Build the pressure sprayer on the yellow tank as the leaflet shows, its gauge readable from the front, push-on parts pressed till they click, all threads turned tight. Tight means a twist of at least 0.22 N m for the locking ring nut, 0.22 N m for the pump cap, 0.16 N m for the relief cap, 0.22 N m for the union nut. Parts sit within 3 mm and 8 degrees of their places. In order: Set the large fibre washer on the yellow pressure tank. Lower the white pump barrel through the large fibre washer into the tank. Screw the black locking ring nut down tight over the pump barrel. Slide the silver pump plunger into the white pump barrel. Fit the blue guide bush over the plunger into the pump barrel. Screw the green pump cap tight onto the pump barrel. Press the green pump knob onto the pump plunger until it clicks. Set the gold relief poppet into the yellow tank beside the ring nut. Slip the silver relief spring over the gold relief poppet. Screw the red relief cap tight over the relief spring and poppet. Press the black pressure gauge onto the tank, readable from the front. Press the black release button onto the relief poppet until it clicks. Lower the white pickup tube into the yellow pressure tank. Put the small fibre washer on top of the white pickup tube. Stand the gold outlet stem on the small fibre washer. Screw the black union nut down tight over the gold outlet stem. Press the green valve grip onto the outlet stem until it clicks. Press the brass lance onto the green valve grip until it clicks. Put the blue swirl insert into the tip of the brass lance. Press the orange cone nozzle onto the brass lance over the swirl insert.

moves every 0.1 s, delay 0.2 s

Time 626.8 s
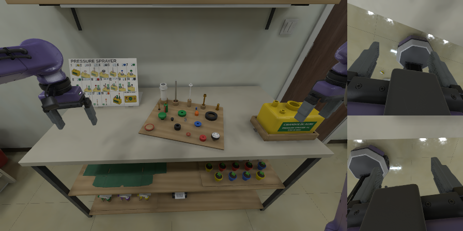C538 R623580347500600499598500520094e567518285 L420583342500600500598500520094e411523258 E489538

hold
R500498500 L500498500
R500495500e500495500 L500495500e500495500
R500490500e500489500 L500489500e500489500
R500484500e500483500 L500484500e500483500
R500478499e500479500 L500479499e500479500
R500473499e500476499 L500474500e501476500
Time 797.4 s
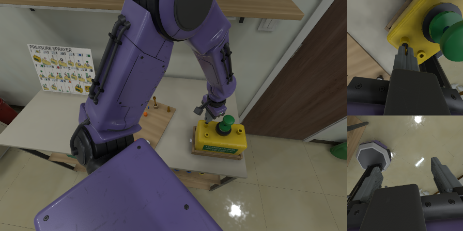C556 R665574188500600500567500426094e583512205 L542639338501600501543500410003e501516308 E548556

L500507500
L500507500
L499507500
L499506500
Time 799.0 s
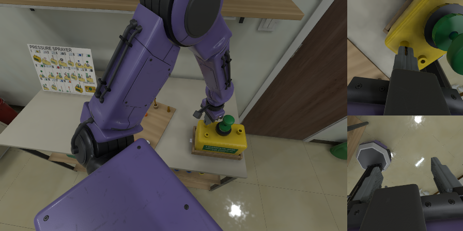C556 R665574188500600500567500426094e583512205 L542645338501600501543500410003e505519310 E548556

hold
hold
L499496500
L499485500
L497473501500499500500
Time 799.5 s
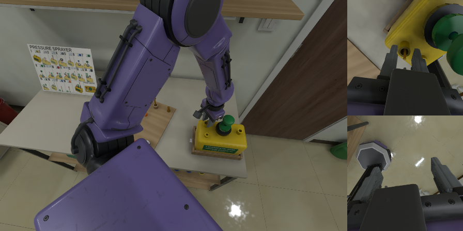C556 R665574188500600500567500426094e583512205 L542645338501600501543500410029e505519310 E548556

L490468503500496500500
L478471506500492501500
L462481511499488501500
L450492515499485500500
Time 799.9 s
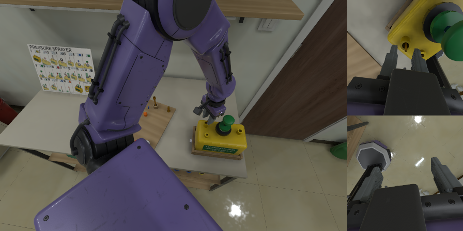C556 R665574188500600499567500426094e583512205 L541637338501600501544500410029e500515308 E548556

L442503518500483500500
L440511518500481500500
L441516517500480501500
L444519515500479501500
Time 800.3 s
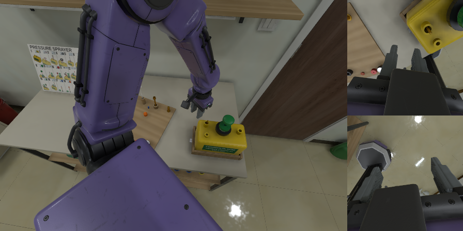C556 R665574188499600500567500426094e583512205 L526633343501600500559500419029e490510308 E548556

L447521514500478501500
L450522513500478501500
L452522512500478501500
L453521511500478501500
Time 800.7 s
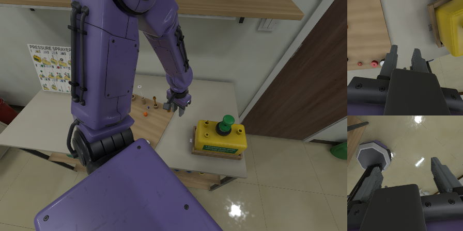C556 R665574188500600500567500426094e583512205 L506639348501600500577500436029e484511314 E548556

L454521511501478501500
L455521512501478501500
L454521512500478501500
L453520512500477500500
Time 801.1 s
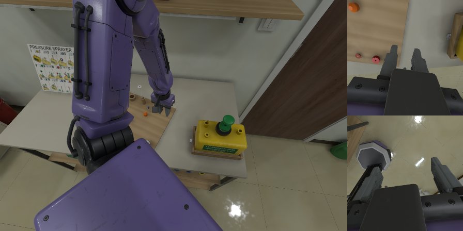C556 R665574188500600500567500426094e583512205 L489647353500600500592500460029e479514322 E548556

L450521512500477500500
L448522513501478500500
L445523513500479501500
L444524514500480501500
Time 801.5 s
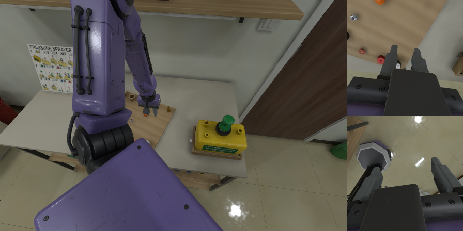C556 R665574188499600500567500426094e583512205 L472654357500600500599500487029e471520331 E548556

L444527513500481501500
L448529513500483500500
L457529510500486500500
L468527508501489500500
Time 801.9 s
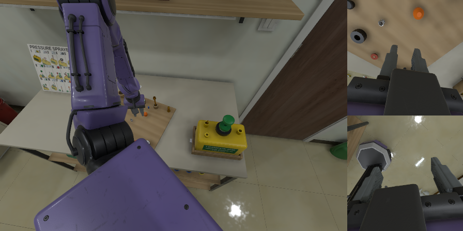C556 R665574188499600500567500426094e583512205 L452663362500600499599500512029e458528339 E548556

L481524505501492501500
L490520502501494501500
L496512501
hold
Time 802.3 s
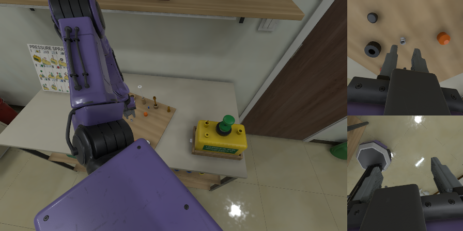C556 R665574188500600500567500426094e583512205 L440673365500600500596500527029e448537343 E548556

hold
hold
L501506500
L501512500
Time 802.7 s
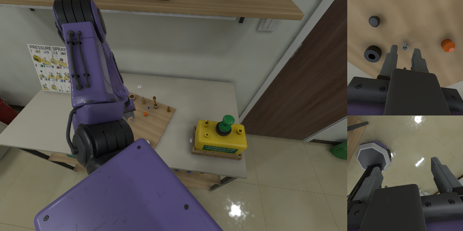C556 R665574188500600500567500426094e583512205 L438676365500600500595500530029e447540345 E548556

L501516500
L500515500
L500510500
hold
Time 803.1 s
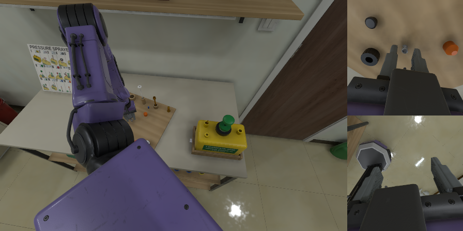C556 R665574188500600500567500426094e583512205 L439680366500600500595500530029e447543346 E548556

hold
hold
hold
L500500500500500500480
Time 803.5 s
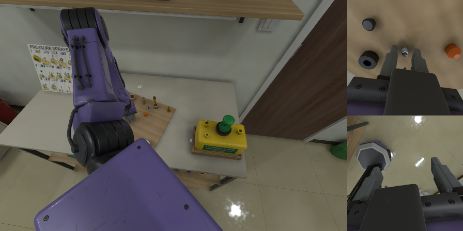C556 R665574188500600500567500426094e583512205 L439682365500600500595500530029e446546347 E548556

hold
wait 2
L500498500
L502488500500502500500
L506477498500504500500
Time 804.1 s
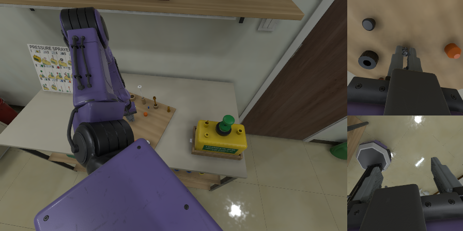C556 R665574188500600500567500426094e583512205 L439682365500600500595500530012e446546347 E548556

L519466495500509500500
L532460491500512500500
L545459488500515500500
L551462486499517500500
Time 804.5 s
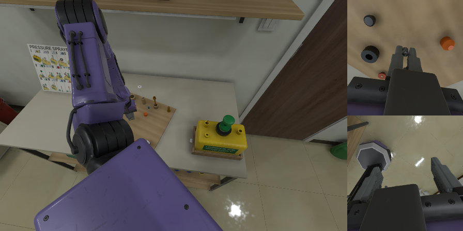C556 R665574188500600499567500426094e583512204 L441676365500600500597500525012e449539344 E548556

L555466485499520500500
L555468485499521500500
L554469486500522500500
L552469487500523500500
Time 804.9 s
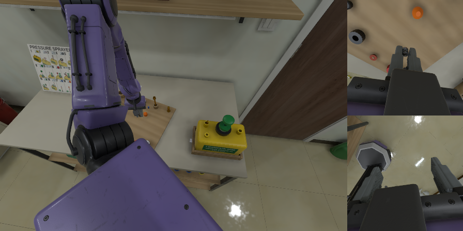C556 R665574188500600499567500426094e583512205 L458662360499600500600501505012e462526337 E548556

L550471487499523499500
L548471488499523499500
L546473488499523499500
L546473489500523500500
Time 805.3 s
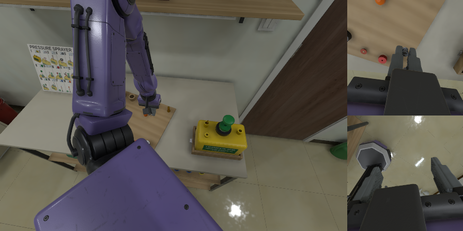C556 R665574188500600499567500426094e583512205 L477651355499600501597501477012e475517327 E548556

L547474488500523500500
L548474488500523500500
L551474487499523499500
L554475486499523499500
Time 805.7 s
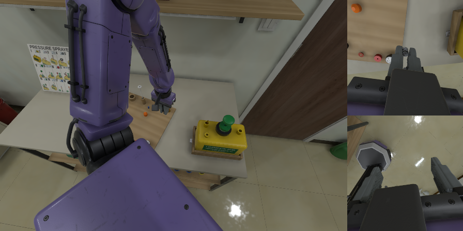C556 R665574188500600499567500426094e583512205 L493641351499600501587501451012e481511315 E548556

L557477485499522499500
L560479484500522499500
L563482484500520499500
L563487484500518499500
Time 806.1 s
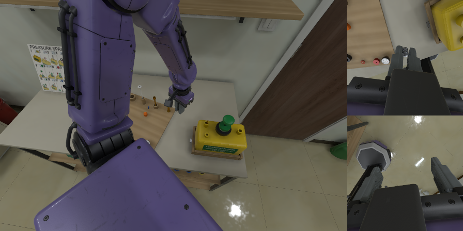C556 R665574188500600499567500426094e583512205 L512632346499600500570501428012e485508307 E548556

L556496485499515499500
L546505488499512499500
L531513492499509499500
L518517496500506499500
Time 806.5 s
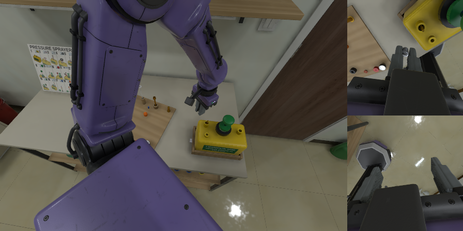C556 R665574188500600500567500426094e583512205 L533627340499600501551501414012e491509304 E548556

L508513498500504499500
hold
hold
hold
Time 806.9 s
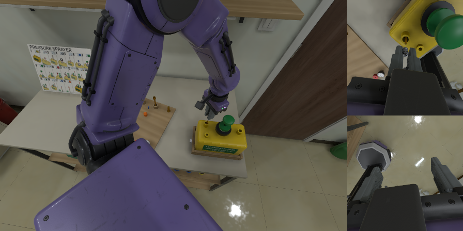C556 R665574188500600499567500426094e583512205 L542632337500600500543500410012e498513306 E548556

hold
hold
hold
hold
L499500500
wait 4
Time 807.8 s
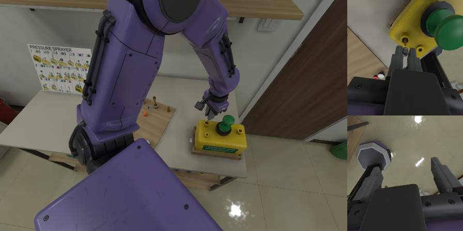C556 R665574188500600500567500426094e583512205 L542632338500600500543500410012e498513306 E548556

L500502500
L500504500
L500505500
L500505500
L500505500
L501505500
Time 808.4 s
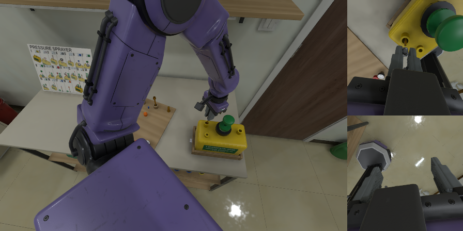C556 R665574188500600500567500426094e583512205 L542633338500600500543500410012e498514307 E548556

L501505500
L500505500
L500506500
L499506500
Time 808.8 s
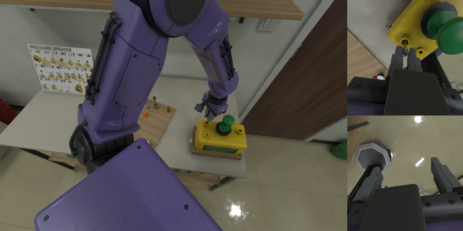C556 R665574188500600500567500426094e583512205 L542635338500600500543500410012e499514307 E548556

L500507500
L500507500
L500507500
L499506500
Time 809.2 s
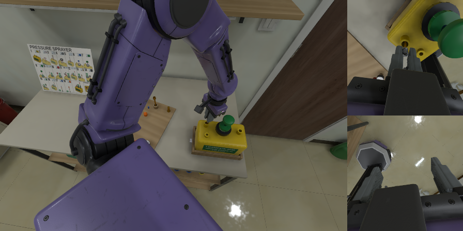C556 R665574188500600500567500426094e583512205 L542637338500600500543500410012e501515308 E548556

L499506500
L499507500
L500507500
L500507500
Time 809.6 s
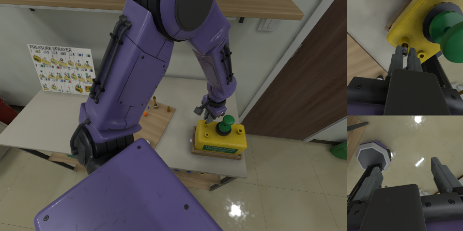C556 R665574188500600500567500426094e583512205 L542640338500600500543500410012e502517309 E548556

L500507500
L500506500
L500506500
L500506500
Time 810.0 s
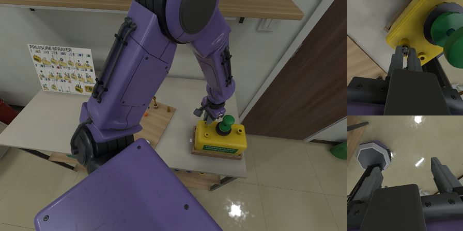C556 R665574188500600500567500426094e583512205 L542642338500600500543500410012e503518310 E548556

L499507500
L500507500
hold
L500502500
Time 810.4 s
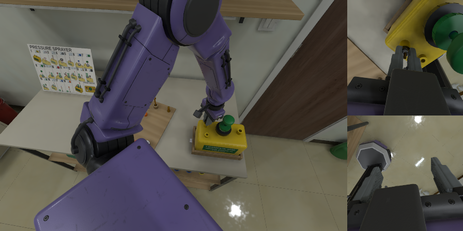C556 R665574188500600500567500426094e583512205 L542645338500600500543500410012e504519311 E548556

hold
hold
hold
L500500500500500500511
hold
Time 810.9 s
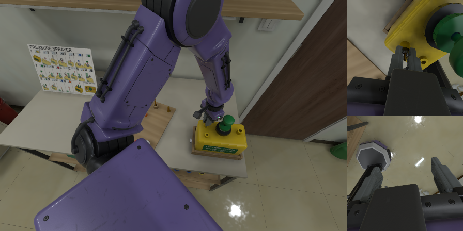C556 R665574188500600500567500426094e583512205 L542646338500600500543500410012e505520311 E548556

hold
hold
L500498500
L500491500
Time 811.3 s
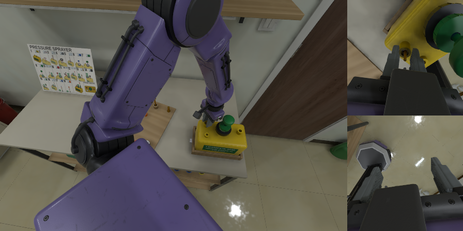C556 R665574188500600500567500426094e583512205 L542646338500600500543500410023e505520311 E548556

L500482500
L500477500
L499479500
L499486500
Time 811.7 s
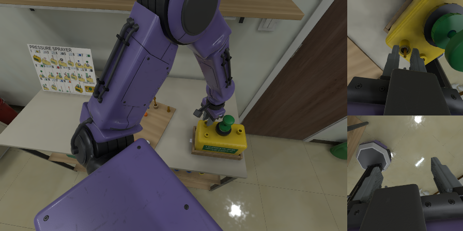C556 R665574188500600499567500426094e583512205 L542642338500600500543500410023e504519310 E548556

hold
hold
hold
hold
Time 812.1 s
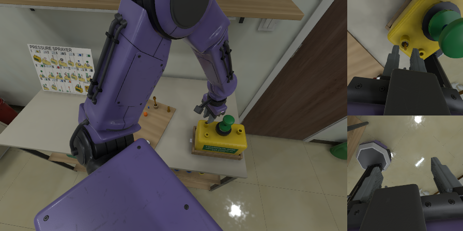C556 R665574188500600500567500426094e583512205 L542637338500600500543500410023e501516308 E548556

L500490500
L500479500
L501465500
L502456499500499500500
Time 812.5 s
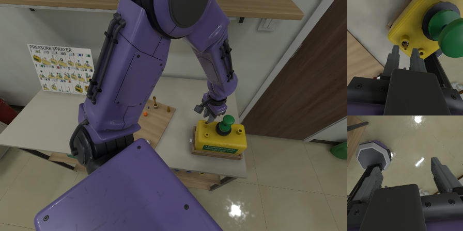C556 R665574188500600499567500426094e583512205 L542636338500600500543500410023e500515308 E548556

L505449498
L509447494
L515451488499499501500
L520459481
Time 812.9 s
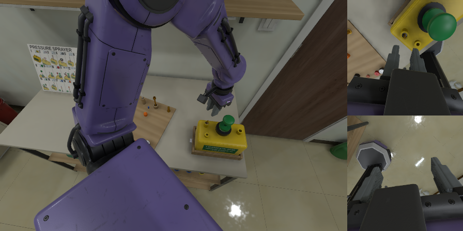C556 R665574188500600499567500426094e583512205 L543620337500600500544500410023e493509303 E548556

L524475478e505498480
L523492478500499500500e512501484
L517507483e514504492
L511514490
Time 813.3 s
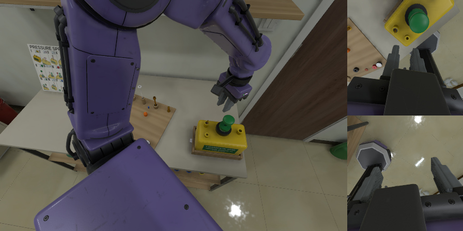C556 R665574188500600499567500426094e583512205 L550607331500600500544500410023e490506295 E548556

L504512496
hold
hold
hold
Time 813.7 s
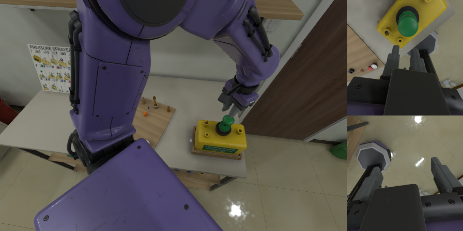C556 R665574188500600499567500426094e583512205 L554611327500600500545500411023e494508293 E548556

hold
B499500499
B494500491
B485500476
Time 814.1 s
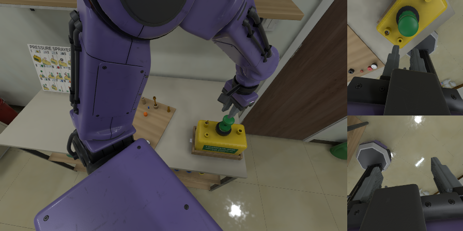C556 R665574188500600500567500426094e583512205 L554611327500600500545500411023e494508294 E548556

R498499497 L499499498 B475501458
B466502443
R496499491 L499497493 B459503433
R497499494 B456503430
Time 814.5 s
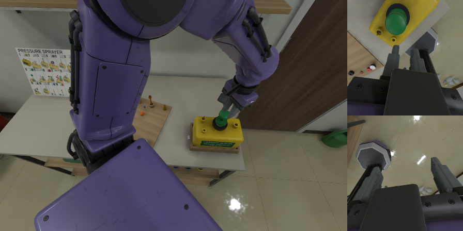C556 R664574187499600499567500426094e584512206 L554611327500600499545499411023e493507293 E548556

B457503432
B462502439
B468502450
R501500505 L500501504 B477501464
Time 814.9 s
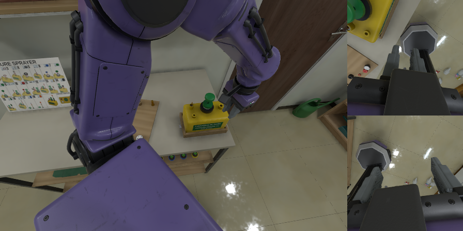C556 R664574187500600500567500426094e585512209 L554611327500600500545500411023e494508296 E548556

B488501481
R503501504 L501501503 B500500492
R503501506 L501502505 B513500490
B526500479
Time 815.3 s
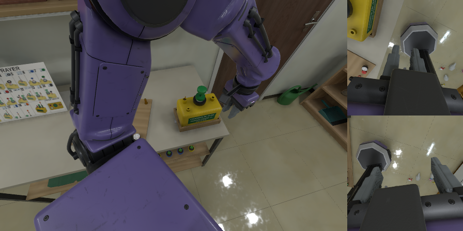C556 R665574188500600500567500426094e584512206 L555610327500600500545500411023e495508295 E548556

L503502503 B539499468
R504503500 B549498458
L505501499 B557498452
R503502499 B562497449
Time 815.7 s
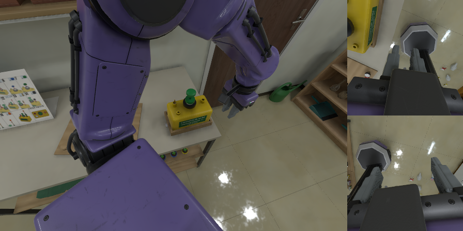C556 R665573188500600499567500426094e582512204 L554611327500600500545500411023e492508292 E548556

R501500500 B566497446
B566497446
B564497449
B559497452
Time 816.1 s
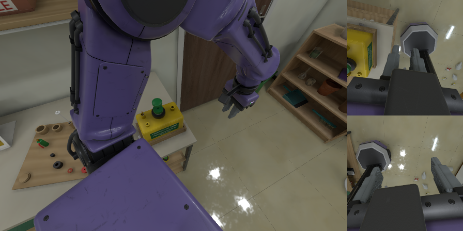C556 R665574187500600500567500426094e581512204 L554611327500600500545500411023e490508291 E548556

B552498458
B542498467
B531499476
R496498499 B518499486
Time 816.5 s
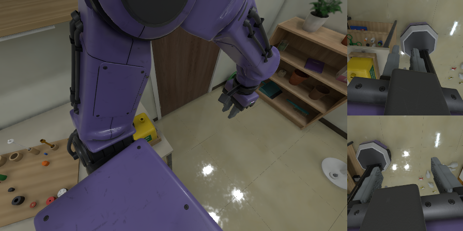C556 R664574187499600499567500426094e580512204 L554611327499600500545500411023e491508291 E548556

R496498500 L495498499 B506500497
B500500507
B499500518
B500500528
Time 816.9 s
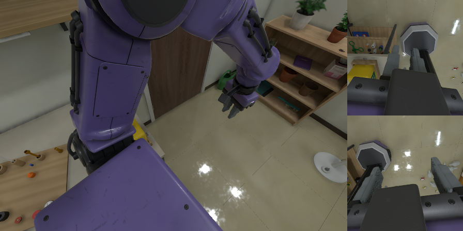C556 R664575188499600499567500426094e582512204 L554611327499600500545500411023e494508293 E548556

R502500504 B500500538
L501502503 B500500547
B500500555
L497500500 B500500562
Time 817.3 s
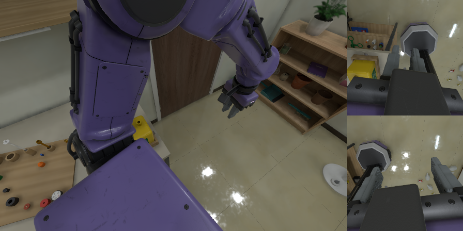C556 R665574188500600500567500426094e582512203 L554611327500600500545500411023e495508294 E548556

B500500568
R499499501 B500500574
L500500501 B500500578
B500499581
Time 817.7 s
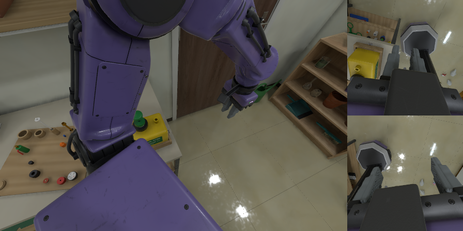C556 R665574188500600500567500426094e583512203 L554611327500600500545500411023e496508294 E548556

B500499583
B500499584
B500499583
B500499581
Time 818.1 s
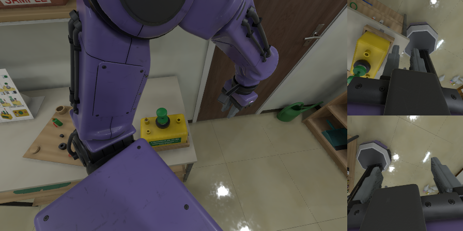C556 R665574188499600499567500426094e582512202 L554611327500600500545500411023e496508293 E548556

B500499578
B500499573
B500499567
B500499561
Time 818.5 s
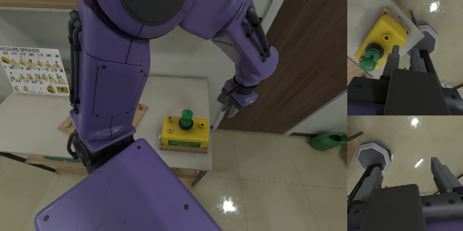C556 R665574188499600499567500426094e582512202 L554611327500600500545500411023e496507293 E548556

B501499554
B501499545
R500500499 B500499535
R500501498 L501500499 B500499526
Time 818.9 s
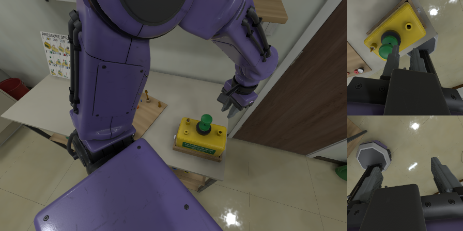C556 R665574188500600499567500426094e583512203 L554611327500600500545500411023e495508293 E548556

B500499516
R499500497 L501499498
R500500498
hold
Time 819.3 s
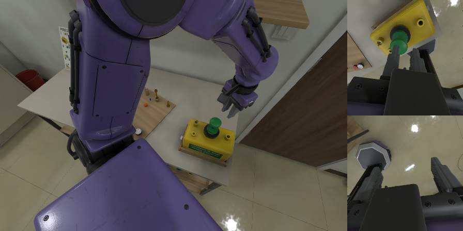C556 R665574188500600499567500426094e583512204 L554611327500600500545500411023e494508293 E548556

hold
hold
hold
L496491503500498500523 B500500500
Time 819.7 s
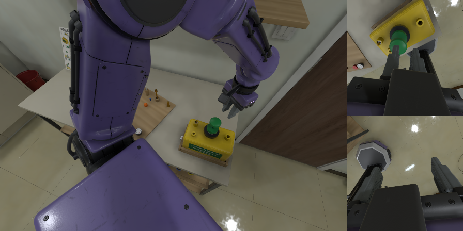C556 R665574188500600500567500426094e583512205 L554611327500600500545500411023e494508294 E548556

L491484507500495500500
L479486515500492500500
L466496523500489500500
L455508528500486500500
